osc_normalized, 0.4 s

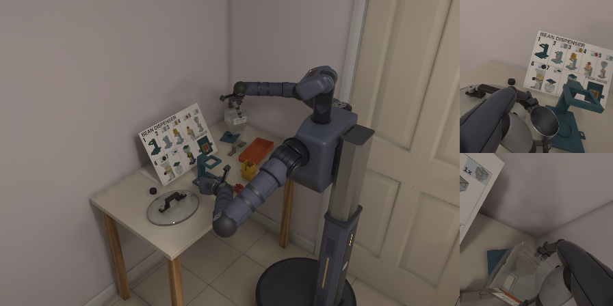R 693 -281 224, -10 -18 -98, 89 -47 -1, 85, tips 15 -3 124, 24 96 125, 6 97 125, -10 42 56, -22 42 51. L 484 187 115, 38 -69 -62, -90 -42 -10, 50, tips 15 -12 124, 24 -77 125, 7 -77 125, -10 -43 56, -22 -42 50. Base. Camera -615 1427 1441, 51 -64 -57, -78 -62 0

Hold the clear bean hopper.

[0.000, 0.000, 0.000, 0.000, 0.000, 0.000, -0.45, 0.006, -0.004, 0.000, 0.005, -0.009, -0.004, -0.006, 0.002, 0.001, 0.003, 0.009, -0.004, 0.000, 0.000, 0.000, 0.333, -0.317, -0.174, -0.275, 0.011, 0.058, 0.27, 0.000, 0.000, 0.000, 0.000, 0.000, 0.000, 0.000, 0.000, 0.000, 0.000, 0.000, 0.000, 0.000, 0.000, 0.000, 0.000, 0.000, 0.000]
